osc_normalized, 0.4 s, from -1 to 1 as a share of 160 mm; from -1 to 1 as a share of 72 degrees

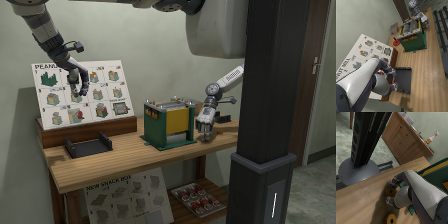R 319 -162 796, 0 0 -100, -49 87 0, 22, tips 15 27 124, 24 65 125, 6 65 125, -10 40 66, -21 39 59. L 407 389 1049, 0 0 -100, -57 82 0, 17, tips 15 -31 124, 24 -63 126, 7 -63 125, -10 -40 66, -21 -39 60. Base. Camera -586 644 1261, 81 -52 -28, -54 -84 1

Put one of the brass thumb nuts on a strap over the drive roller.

[-0.001, -0.003, 0.112, 0.000, 0.000, 0.000, 0.88, 0.009, 0.049, -0.015, -0.003, -0.022, -0.006, 0.000, -0.021, -0.007, 0.000, -0.001, -0.023, 0.006, 0.003, -0.016, 0.000, 0.000, 0.000, 0.000, 0.000, 0.000, 0.65, 0.000, 0.000, 0.000, 0.000, 0.000, 0.000, 0.000, 0.000, 0.000, 0.000, 0.000, 0.000, 0.000, 0.000, 0.000, 0.000, 0.000, 0.000]
